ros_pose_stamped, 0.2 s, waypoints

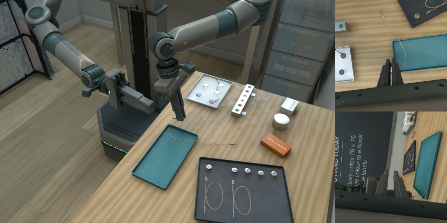R 577 467 146, 17 99 -1, 0 0 -100, 16. L 485 533 62, 0 26 -96, 100 2 1, 5. Camera 1120 831 721, -65 -36 -67, -48 88 0
right_pose: {position: {x: 0.5770, y: 0.4671, z: 0.1464}, orientation: {x: -0.706, y: 0.062, z: -0.061, w: 0.703}}
right_gripper: {position: 0.0157}
left_pose: {position: {x: 0.4855, y: 0.5335, z: 0.0618}, orientation: {x: -0.694, y: -0.707, z: -0.095, w: 0.093}}
left_gripper: {position: 0.0047}

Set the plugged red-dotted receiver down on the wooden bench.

right_pose: {position: {x: 0.5769, y: 0.4671, z: 0.1465}, orientation: {x: -0.706, y: 0.062, z: -0.061, w: 0.703}}
left_pose: {position: {x: 0.4541, y: 0.5226, z: 0.0285}, orientation: {x: -0.699, y: -0.703, z: -0.093, w: 0.092}}
left_gripper: {position: 0.0000}
